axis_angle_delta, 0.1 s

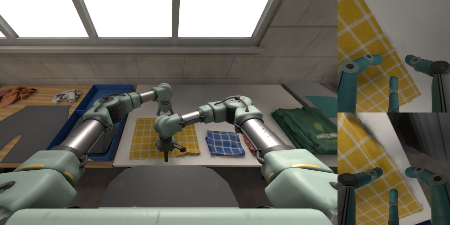R 347 13 890, -7 0 -100, -53 85 4, 48, tips 0 -32 146, 28 16 146, -28 16 146. L 625 23 895, 20 1 -98, 98 2 20, 48, tips 0 32 147, 28 -16 147, -27 -16 147. Base. Head 0 49. Camera 106 0 1502, 66 0 -75, 0 -100 0

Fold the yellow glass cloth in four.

right position: -0.1 0.2 -0.1; rotation: 0.17 0.11 -0.98 0.7; index: 0.0 0.0 0.0; middle: 0.0 0.0 0.0
left position: 0.2 -0.2 -0.2; rotation: 0.18 -0.50 -0.85 0.8; gripper: 4.8; thumb: 0.0 -0.1 0.0; index: 0.0 0.0 0.0; middle: 0.0 0.0 0.0
base: 0.0 0.0 0.0
